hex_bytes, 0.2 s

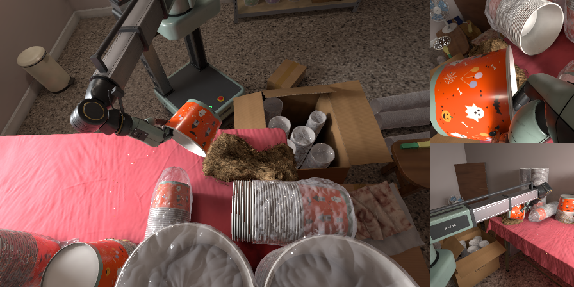R -228 563 388, 27 68 68, 67 38 -64, 0, tips 14 37 124, 25 45 124, 6 49 125, -10 44 56. Camera 1450, -12 87 48, 99 13 0

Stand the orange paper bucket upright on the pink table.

80D7F58057FF8077F0FFF8048087F48008008007FD7F77F4800800800
